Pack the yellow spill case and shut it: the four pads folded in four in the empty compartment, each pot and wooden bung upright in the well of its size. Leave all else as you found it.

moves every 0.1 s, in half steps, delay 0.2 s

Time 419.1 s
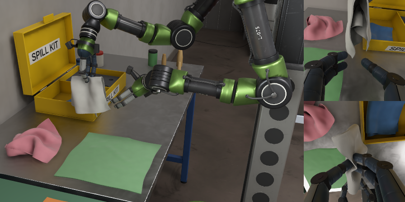C526 R446629561500600500527500596000t500490645i512505646m488503646e532596601 L475646551424562521527500596026t500522646i512479647m488479647e596607499

R492498500
R481498496
R464498493
R451498492
R442498494
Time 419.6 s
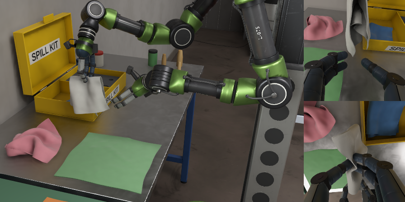C526 R442629560500600500527500596000t500490645i512505646m488503646e529594600 L475646551424562521527500596026t500522646i512479647m488479647e596607499

R438498498
R438500505
R439500513
R443502522501500504500
R447504529501500506500
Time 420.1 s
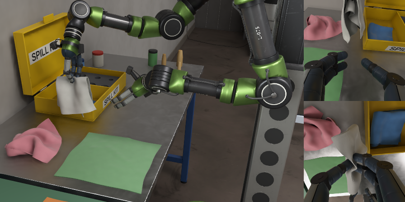C526 R429630561500600500527500596000t500490645i512505646m488503646e519583599 L475646551424562521527500596026t500522646i512479647m488479647e596607499

R450508535502500508500
R455512538502500508500
R468516543
R482518551
R500520557
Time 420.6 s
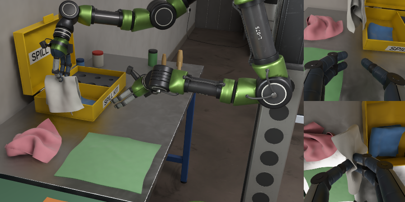C526 R420632567496600501527500596000t500490645i512505646m488503646e511575601 L475646551424562521527500596026t500522646i512479647m488479647e596607499

R512518559
R519518561
R522518559500500498500
R520520559
R518524558499500496500
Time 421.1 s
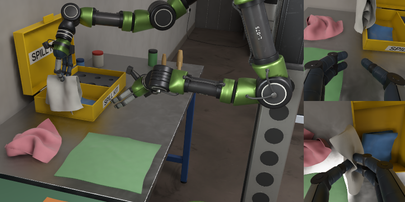C526 R421637580496600501528500596000t500490645i512505646m488503646e514580606 L475646551424562521527500596026t500522646i512479647m488479647e596607499

R518526559499500496500
R518528558499500496500
R518528558499500496500
R518530556
R518532556
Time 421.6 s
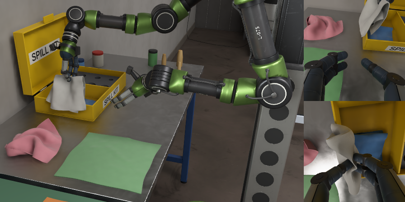C526 R424642591498600501527500596000t500490645i512505646m488503646e516583612 L475646551424562521527500596026t500522646i512479647m488479647e596607499

R517532554
R517534554
R517536552
R517538552
R516540550
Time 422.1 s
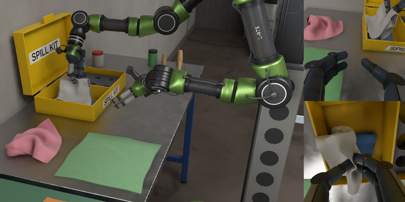C526 R427649602499600500527500596000t500490645i512505646m488503646e519586617 L475646551424562521527500596026t500522646i512479647m488479647e596607499

R516542546
R514546540
R510552529
R508556517
R503550505500500500500
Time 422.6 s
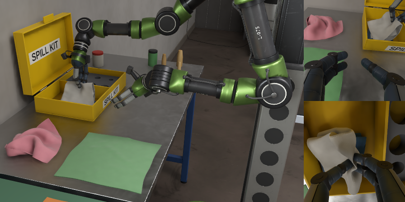C526 R430659611499600500527500596000t500490645i512505646m488503646e520587621 L475646551424562521527500596026t500522646i512479647m488479647e596607499

R502540500
R500522498
R502512498
hold
hold
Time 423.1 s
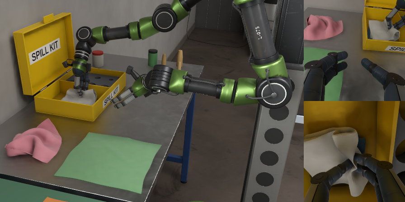C526 R430667612500600500527500596000t500490645i512505646m488503646e517584622 L475646551424562521527500596026t500522646i512479647m488479647e596607499

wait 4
R504496499
hold
hold
R502498500
hold
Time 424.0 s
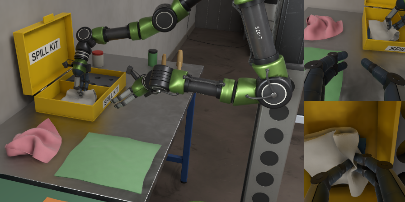C526 R430667611500600500527500596000t500490645i512505646m488503646e518585622 L475646551424562521527500596026t500522646i512479647m488479647e596607499

hold
R502498502t500523487
R503498504t500515492i500490494m500491494
R505498505t500500498i500504499m500506499
R505498505t500489500i500514500m500516500
R505498505t500487501i500516501m500518501
R503498505t500487502i500515501m500516501
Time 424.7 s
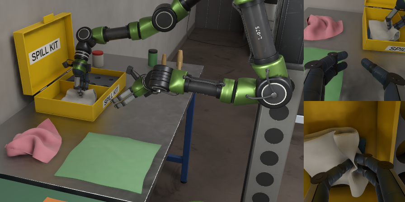C526 R430667612499600500527500596001t500489644i512508646m488506645e518585622 L475646551424562521527500596026t500522646i512479647m488479647e596607499

Rt500494501i500507501m500507501
R503496504t500499500i500501500m500501500
R502488502i500499500
R504476501t500504499i500497499m500497499
R505460503t500507498i500494498m500495498
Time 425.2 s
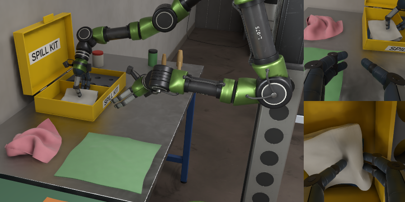C526 R430666613499600500527500596028t500477645i512522647m488522647e518585622 L475646551424562521527500596026t500522646i512479647m488479647e596607499

R505448503t500500501i500499500m500500501
R504438501t500498501i500501501m500501501
R504436499
R503436495m500501500
R502436491t500499500
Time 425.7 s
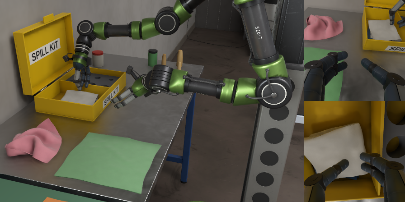C526 R431656613499600500527500596025t500479645i512520647m488521647e521589622 L475646551424562521527500596026t500522646i512479647m488479647e596607499

R503436485
R504440481
R504450479
R503462483
R502476489
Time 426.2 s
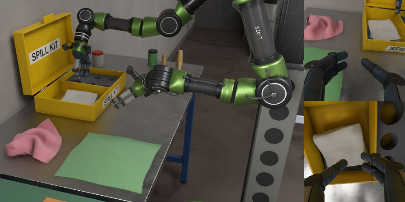C526 R431645611499600500527500596026t500478645i512521647m488521647e522590621 L475646551424562521527500596026t500522646i512479647m488479647e596607499

hold
hold
hold
hold
R502492500 L502494500
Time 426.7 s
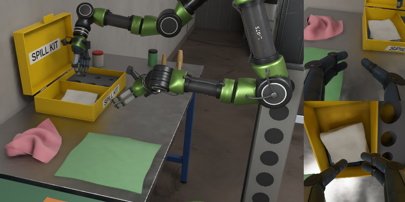C526 R431641609499600500527500596026t500478645i512521647m488521647e522589620 L475646551424562521527500596026t500522646i512479647m488479647e596607499

R502480500e498480500 L502480500e498482500
R502462500e498462500 L502462500e498464500
R502446500e498448500 L502446502e498450500
R504436501e498444500 L502438502e498446500
R504436501e498444500 L502436502e498446500
R504444501e498444500 L502444500e498446502
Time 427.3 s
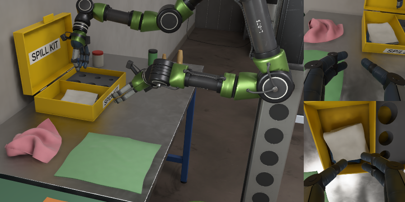C526 R431632609499600500527500596026t500478645i512521647m488521647e522583620 L475637551424562521527500596026t500522646i512479647m488479647e596600499

R502462500e498450500 L502462500e498454502
hold
hold
hold
hold
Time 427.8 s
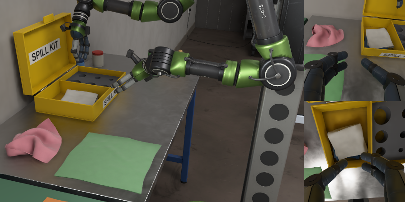C526 R431626609500600500527500596026t500478645i512521647m488521647e522574620 L475631551424562521527500596026t500522646i512479647m488479647e596592499

B500501500
B500508500
B500521500
R501498496500500500500 B500535500
B500545500
B500552500
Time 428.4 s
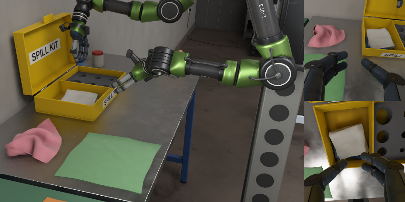C526 R430626605499600499527501596026t500478645i512521647m488521647e520574612 L474631547424562521527501596026t500522646i512479647m488479647e594592491

R500498492 B500554500
B500550500
B501541499
B501529499
B500515500
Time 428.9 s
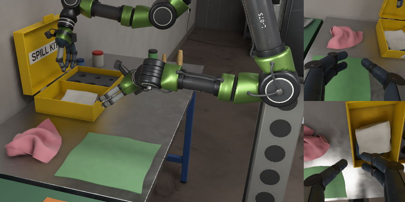C526 R421626574500600501527499596026t500478645i512521647m488521647e513574587 L465631516424562522527499596026t500522646i512479647m488479647e586592465

hold
hold
hold
hold
hold
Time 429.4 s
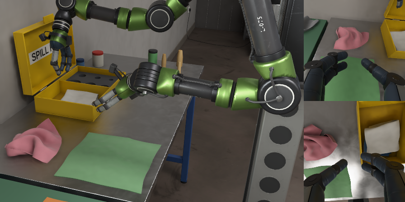C526 R420626573499600500528500596026t500478645i512521647m488521647e512574583 L465631515424562521527500596026t500522646i512479647m488479647e585592461

hold
hold
hold
hold
B499501500
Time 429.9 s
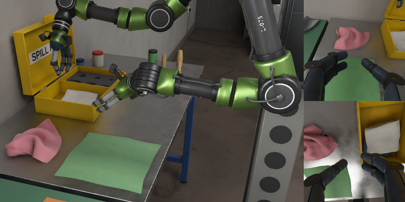C526 R420626571500600500527500596026t500478645i512521647m488521647e512574583 L464631514424562522527500596026t500522646i512479647m488479647e585592461

B494509500
B486522500
B478533500
B474539500
B475538500
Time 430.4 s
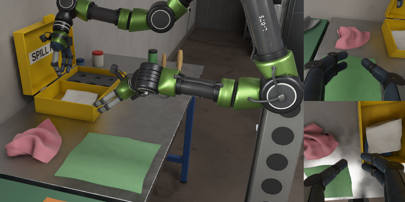C526 R423626564500600499528501596026t500478645i512521647m488521647e515575573 L467631506424562521527500596026t500522646i512479647m488479647e588592452

B480529500
B489516501
hold
hold
hold
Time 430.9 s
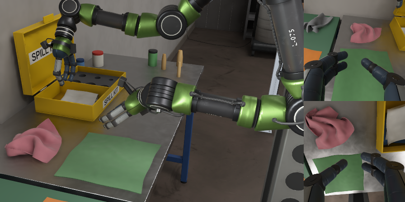C526 R429625546499600501527500596026t500478645i512521647m488521647e519574559 L473631488424561522527499596026t500522646i512479647m488479647e593592437

hold
hold
hold
hold
hold
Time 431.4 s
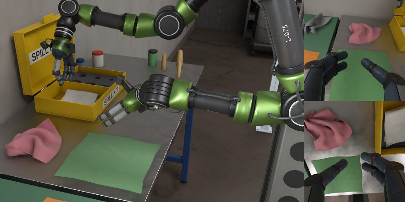C526 R428626547499600500527500596026t500478645i512521647m488521647e519575559 L472631490424562521527500596026t500522646i512479647m488479647e593592438

hold
hold
hold
hold
R507498496t500499500i500501500m500501500 Lt500501500m500499500
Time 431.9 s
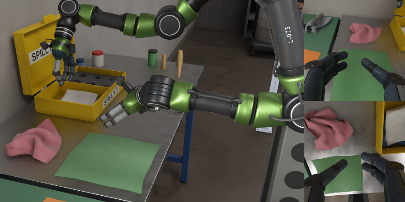C526 R428626548500600500527500596026t500478645i512521647m488521647e519574559 L472631490424562521527500596026t500522646i512479647m488479647e593592438

R519502494500502500500t500491500i500510500m500509500 L505504495501498496500t500509500i500491500m500491500
R536510488500506500500t500490500m500510500 L507510492500496490500t500510500i500490500m500490500
R563518481500512500500 L511518485500492482500
R584526472500516500500 L517522482501490475500
R599530467500518500500 L520528477502488471500
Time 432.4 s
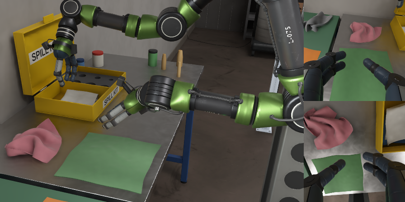C526 R431627546500600500529500596041t500470646i512528647m488529647e524579558 L473632489426564520526499597041t500530646i512472647m488472647e593592438

R603534466500518500500 L521530475504486469500
R603538466500518500500 L521534475503486467500
R601542467500518500500 L522534477501486467500
R599544467500518500500 L522536479501486467500
R599546467500518500500 L522538479501486467500
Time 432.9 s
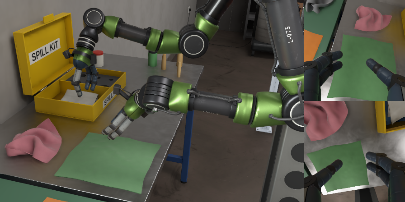C526 R451634540499600500541500591046t500468645i512531647m488531647e546592555 L477639484440578516516492598046t500532646i512469647m488469647e592593441

R600548469500520498500 L524540479501486467500
R600548469500520498500 L527540480501486467500
R598550469500518500500 L529542482499484467500
R596554470498518500500 L529544484497482468500
R594558470500518500500 L529548484495482468500
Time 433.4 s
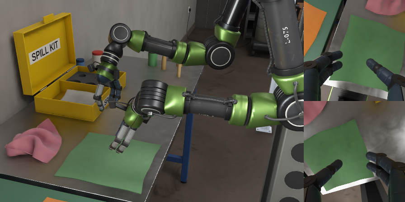C526 R473645532500600500554500584046t500468645i512531647m488531647e568599554 L482649480461591511502489599046t500532646i512469647m488469647e589594443

R592560471500518500500 L531550483495482468500
R590562473500518500500 L531554483495482468500
R590564473498518500500 L531554483495482468500
R588568473498518500500 L531556483495482468500
R585568474500516500500 L531554483495482468500
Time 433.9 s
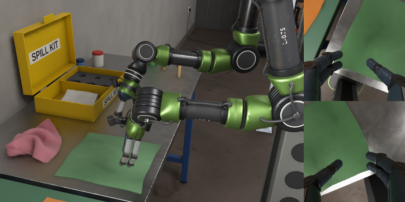C526 R490656527500600500564500577046t500468645i512531647m488531647e588600556 L488658476479598505488493599046t500532646i512469647m488469647e586595444

R571560479500514500500 L528548486496484472500
R556548484500510500500 L522536487496488478500
R535530491 L513522493498492488500
L507510496499496494500
hold
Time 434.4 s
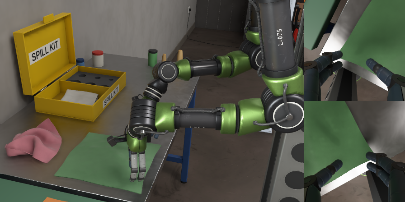C526 R505669522500600500571500570046t500468645i512531647m488531647e599599560 L494668473499600501477499597046t500532646i512469647m488469647e583596445

hold
L502500500
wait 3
R500500500
hold
hold
R500504502 L500504500
R500510502 L500510502
R501516504 L498518502
